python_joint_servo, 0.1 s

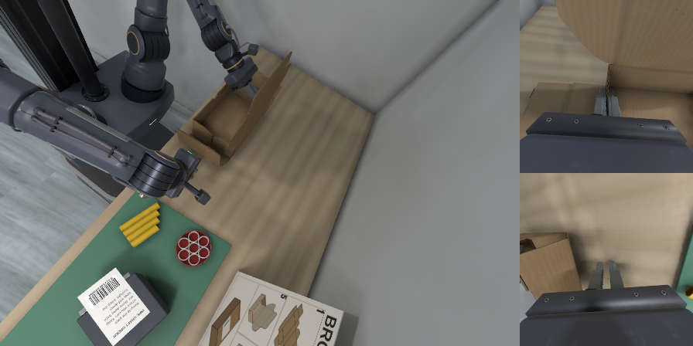R joints -14 28 -5 81 12 73 1, 497 -84 819, -5 49 -87, 8 -87 -49, 11. L joints -12 -3 -7 125 -80 21 70, 484 258 831, 78 8 -62, 10 -100 0, 2. Torso joints 250. Base. Camera 688 -296 1461, -6 47 -88, 80 55 24
right.servo_j([-0.236, 0.494, -0.080, 1.406, 0.210, 1.274, 0.012])
right.gripper.move(0.011)
left.servo_j([-0.208, -0.044, -0.122, 2.177, -1.400, 0.366, 1.213])
left.gripper.move(0.002)
torso.move(0.250)
base.move(0.000, 0.000, 0.000)

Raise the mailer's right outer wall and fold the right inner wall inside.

right.servo_j([-0.227, 0.503, -0.042, 1.418, 0.290, 1.244, 0.006])
right.gripper.move(0.050)
left.servo_j([-0.197, -0.040, -0.129, 2.197, -1.519, 0.354, 1.330])
left.gripper.move(0.000)
torso.move(0.249)
